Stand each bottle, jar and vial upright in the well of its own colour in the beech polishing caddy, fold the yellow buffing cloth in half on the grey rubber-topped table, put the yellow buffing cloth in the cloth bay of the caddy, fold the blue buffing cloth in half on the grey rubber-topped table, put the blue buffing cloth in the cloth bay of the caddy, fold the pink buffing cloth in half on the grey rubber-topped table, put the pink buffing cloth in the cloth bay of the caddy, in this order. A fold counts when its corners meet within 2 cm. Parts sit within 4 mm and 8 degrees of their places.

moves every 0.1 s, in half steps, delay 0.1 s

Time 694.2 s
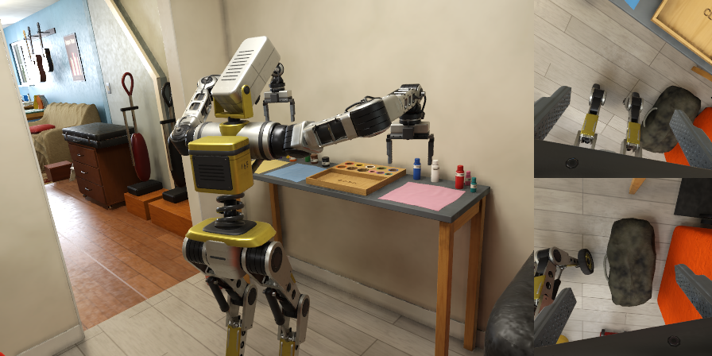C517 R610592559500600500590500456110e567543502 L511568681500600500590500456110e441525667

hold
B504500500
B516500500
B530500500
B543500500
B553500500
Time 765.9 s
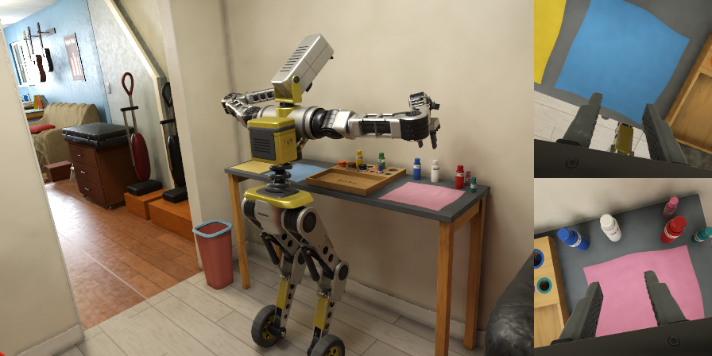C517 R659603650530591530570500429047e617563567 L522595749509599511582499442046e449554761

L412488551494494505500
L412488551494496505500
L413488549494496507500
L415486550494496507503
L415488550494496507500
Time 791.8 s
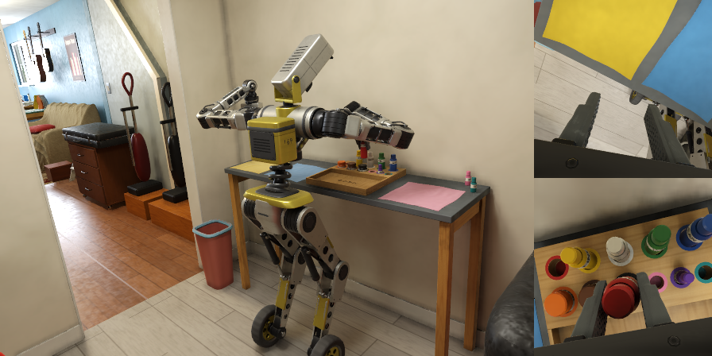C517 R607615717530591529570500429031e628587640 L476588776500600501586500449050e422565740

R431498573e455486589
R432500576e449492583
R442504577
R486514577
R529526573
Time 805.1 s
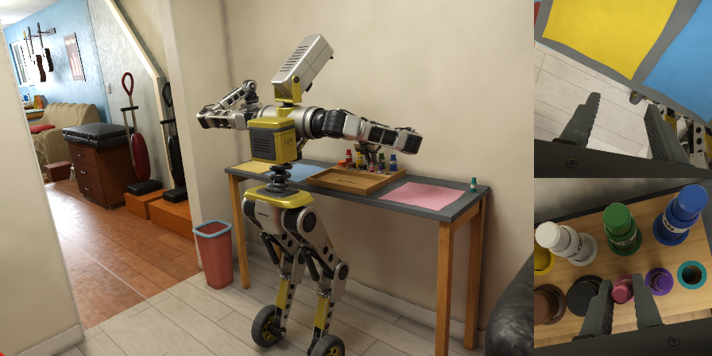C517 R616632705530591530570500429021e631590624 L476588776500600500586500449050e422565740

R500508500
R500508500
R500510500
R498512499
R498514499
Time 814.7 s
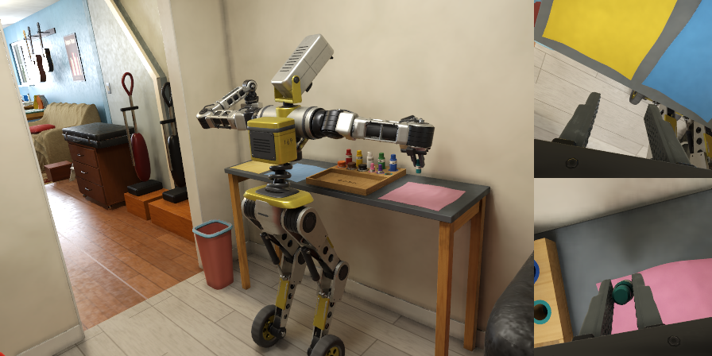C517 R655627669531591529570500428021e626574582 L476588776500600500586500449050e422565740

R421500564
R425500564
R436504556
R449510546
R470518525
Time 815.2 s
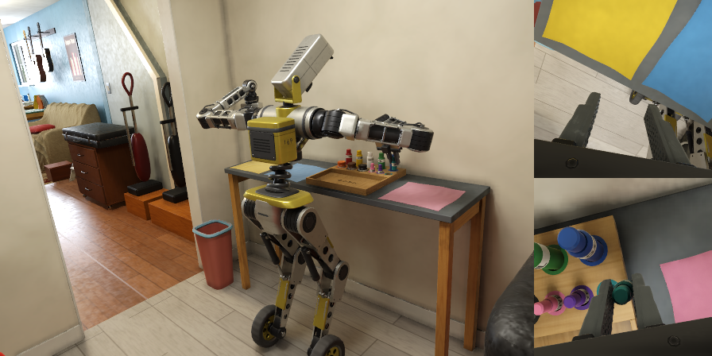C517 R635628687531591529570500428021e632582600 L476589776500600500586500449050e422565740

R489522509
R499514502
hold
hold
R501504498
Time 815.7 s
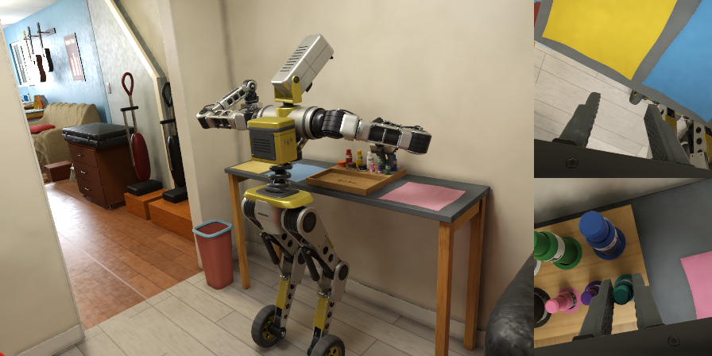C517 R631631690530591529570500428021e632585604 L476589776500600500586500449050e422565740

R502508499
R502510501
R500510500
R500512500
R500512500
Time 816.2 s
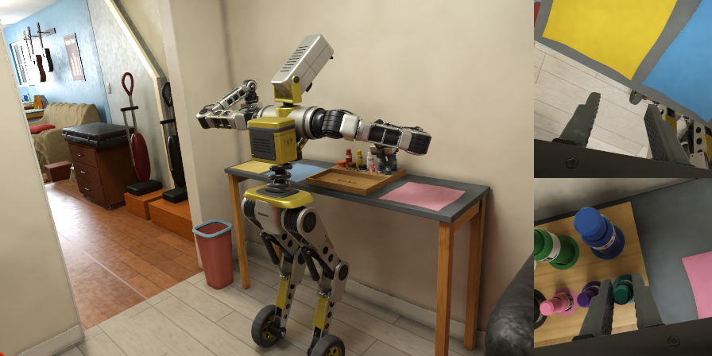C517 R631634690530591529570500428021e632586604 L476589776500600500586500449050e422565740

R500514500
R500514500
R500516500
R500516500
R500512500
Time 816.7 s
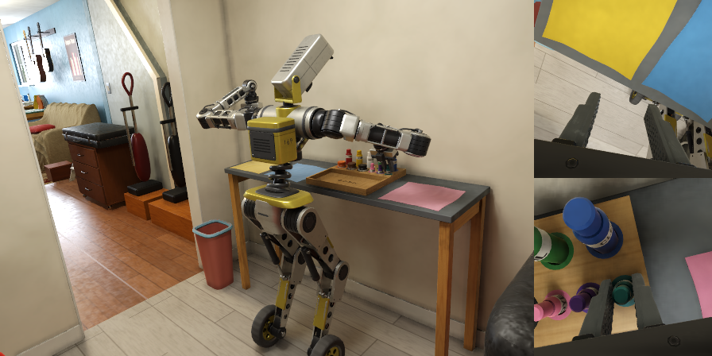C517 R631638690530591529570500428021e631587604 L476588776500600500586500449050e422565740

R500506500
hold
hold
R500502500500500500509
hold
hold
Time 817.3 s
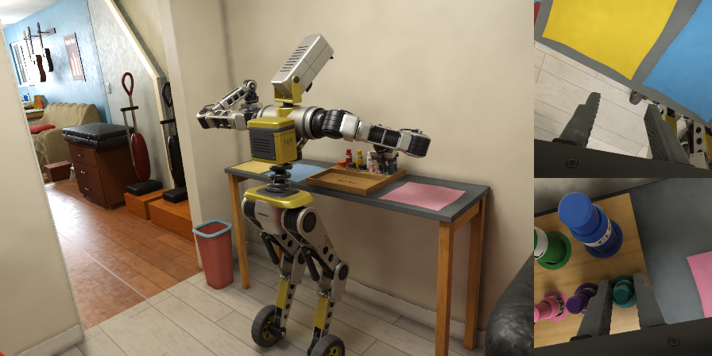C517 R631639690530591529570500428030e631588604 L476589776500600500586500449050e422565740

hold
R498496499
R497488497
R493474494
R491460489e506476495
R489452486
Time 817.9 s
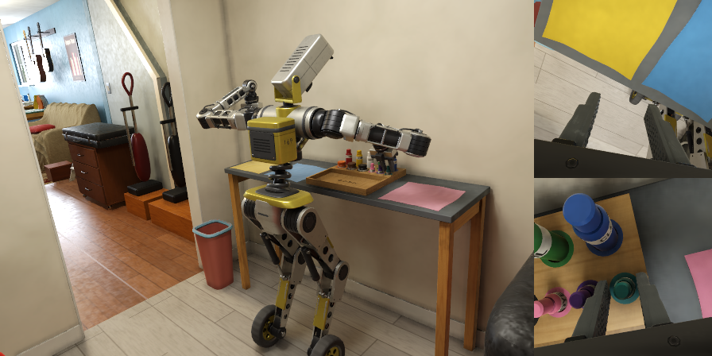C517 R630636689530591530570500428030e631587603 L476588776500600500586500449050e422565740

R487450486
R488456490
R493470494
R497484497
hold
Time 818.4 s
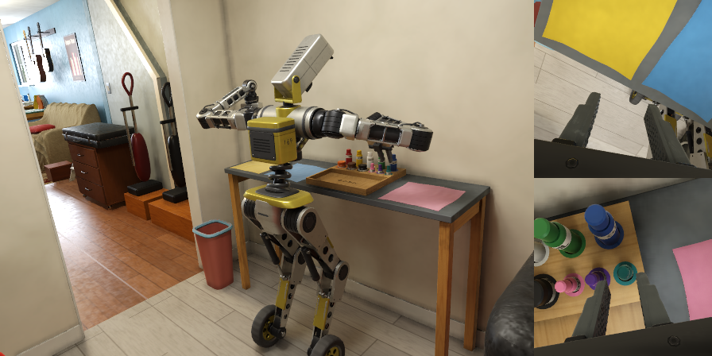C517 R627624686531591530570500428030e632582602 L476589776500600500586500449050e422565740

hold
R500500500
hold
R496496499499496502500 L506502500498498499500
R490488499498494501500 L515504498498494499500
R482476499495488503505 L535506496500488500500
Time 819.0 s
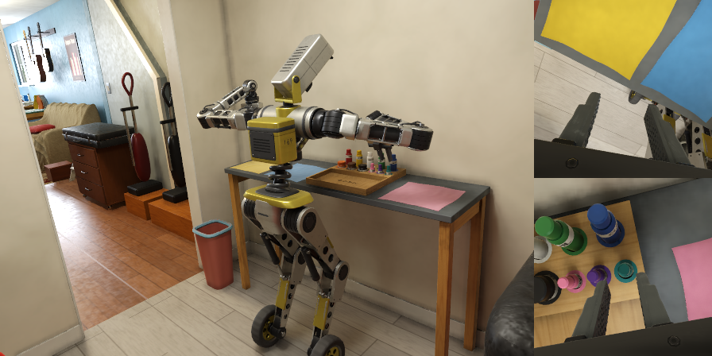C517 R627623686529591530571500430030e632581602 L477589776500600500587500451050e423565740

R471462500492480506500 L554510493500482500500
R462452501491476508504 L571512492500476500500
R457450504490472507500 L584516491500470500500
R456458508488468505500 L590516491500468500500
R460468517488468505500 L590516491500468500500
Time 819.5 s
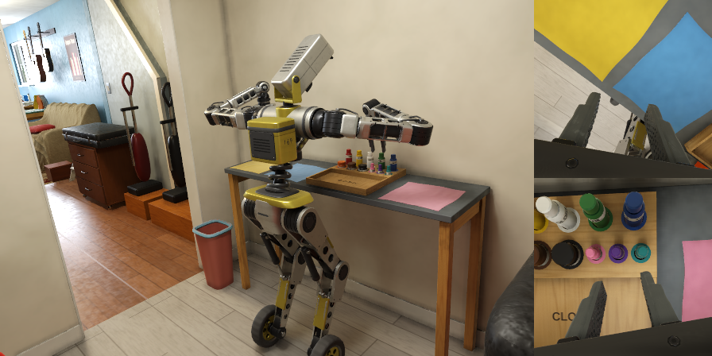C517 R617611687518594527585499447039e634577606 L495592773500600500596500471050e431563749

R462480524489468503503 L590516491501468498500
R462490531489468501500 L589518488501468498500
R461494532489468501500 L589518488500468500500
R463496533489470501500 L590516491500468500500
R465496534489470501503 L591516489501468498500
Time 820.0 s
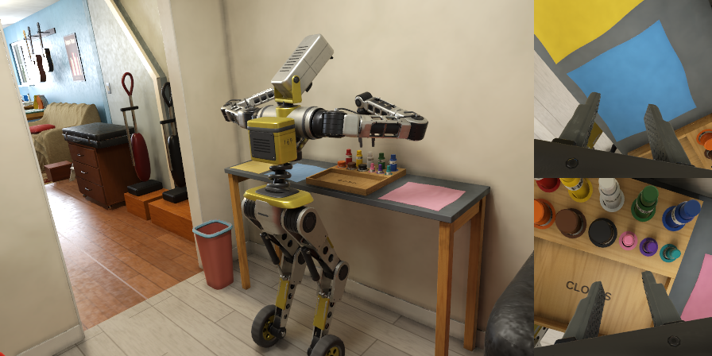C517 R606607694509597521597497476042e635576621 L521597770499600500600501501050e450563763

R465494534490468499500 L591516489501468498500e580492526
R463494533490468499500e492480556 L590516491500468500500e579494523
R463496533489468501500e492468550 L588516490500468500500
R465494534489468501500e487474552 L584516489501470498500
R465494534491468502500e485474550 L578514491501472498500
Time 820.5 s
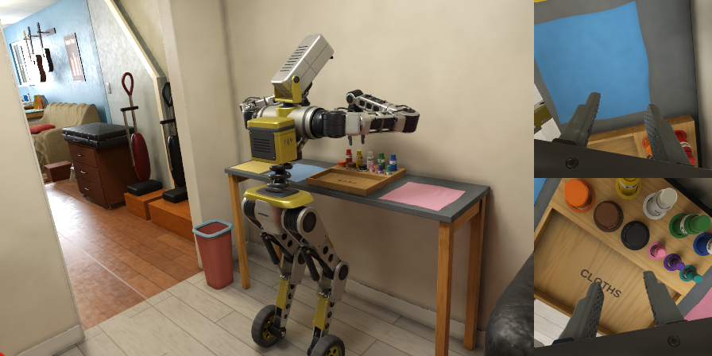C517 R596606704503599512600496507045e633571637 L546601767499600499595501532050e473562770

R463496533491468502504e480476553 L560512493501478498500
R463494533489468501500e478476554 L541506495501486498500
R466494532490470499500e477480551 L521502498
R471496529492474500500e476486545 L506502500500498500500e504498499
R476496524494478500500e480486534 Le502502501
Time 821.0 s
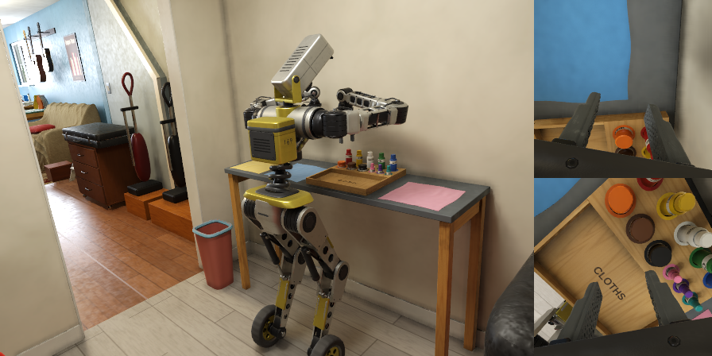C517 R587604713500600503593499536049e627565652 L558604766500600500589500545050e487562770

R483496516496484501500e484488525 L500500500
R490498507498492501500e493488510
R497500503
hold
hold
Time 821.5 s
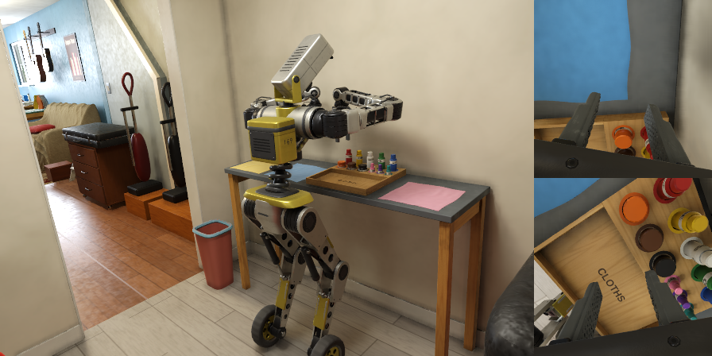C517 R583603716500600500589501545049e624562658 L558604766500600500589500545050e487563770

hold
B499500504
B499500510
B499500516
L500500500 B498500522
B498500529
R498500499 L498500499 B497500535
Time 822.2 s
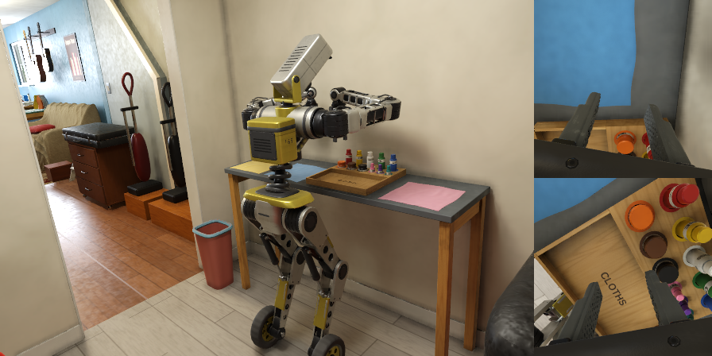C517 R580604719500600500587501549049e623562662 L552604767500600500587500549050e481563768

R498500501500498500500 B497500541
B496500547
B496500552
L498500499 B496499557
B496499562
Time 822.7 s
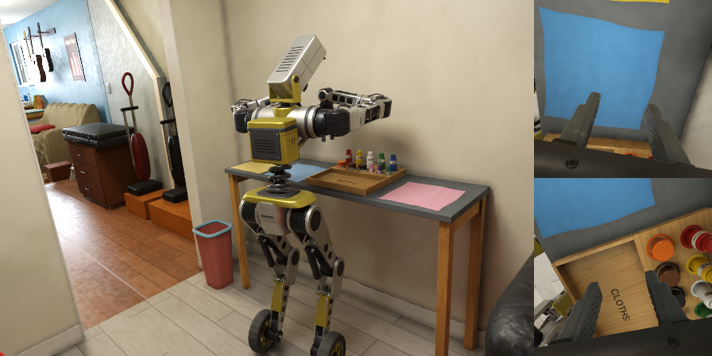C517 R565604727500600500577501564049e617562679 L530604771500600500577500563050e460563760

B495500566
B495500570
B494500573
R500500500 B494500576
B494499578
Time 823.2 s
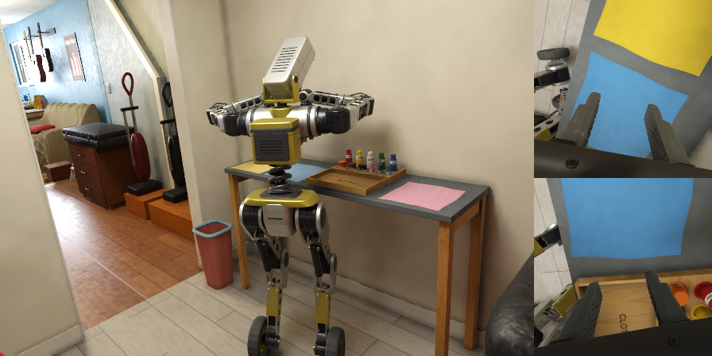C517 R541604736500600499558501582049e604562703 L496604769500600500558500581050e431563740

L498500499500498500500 B494499580
B494500582
B494500583
B494499583
B494499582
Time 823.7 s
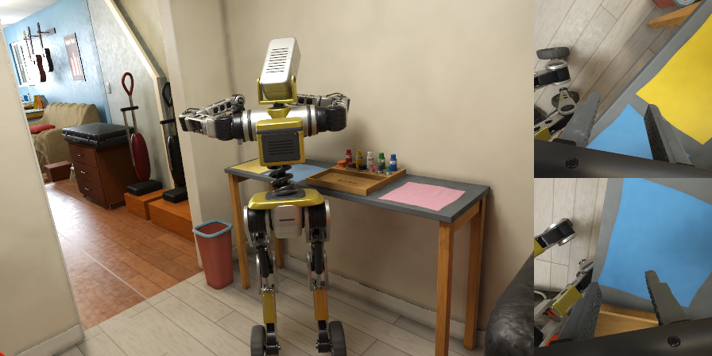C517 R510604738500600499530501595049e580562726 L457604755500600500530500596050e404563707

B494500581
B494500580
B494499579
B494499576
B495500573
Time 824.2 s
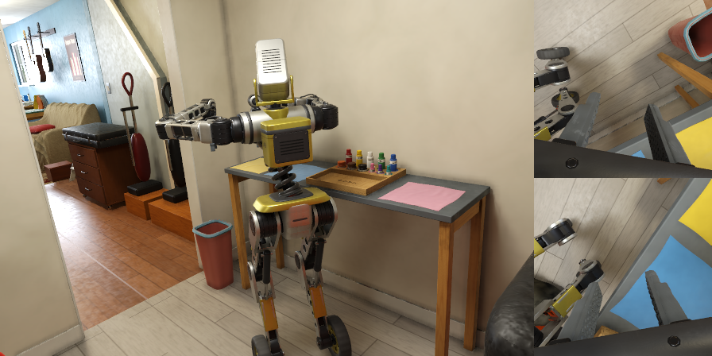C517 R481604730500600499499501600049e551562740 L424604729501600500499500600050e389563668

B495500570
B495500567
B495500562
B496500557
L499500502 B496499552
